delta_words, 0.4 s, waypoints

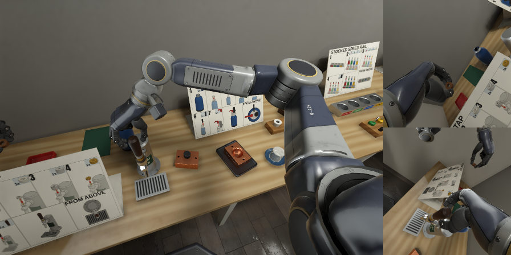R -173 404 304, 1 100 0, -95 1 -30, 37, tips 15 21 125, 24 73 125, 6 73 125, -10 40 66, -21 39 60. L -482 347 252, -21 94 27, -11 25 -96, 14, tips 15 -31 124, 24 -60 125, 7 -60 125, -10 -43 56, -22 -42 51. Base. Head -17 49. Camera 725, 0 75 66, 100 0 0

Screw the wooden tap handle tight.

R down 1 ccw 50 close 5t500504500i500497500m500496500l500500500 L right 0 close 14t501490497i499507498m500503499r500500500l501501501 B500500500 E501500
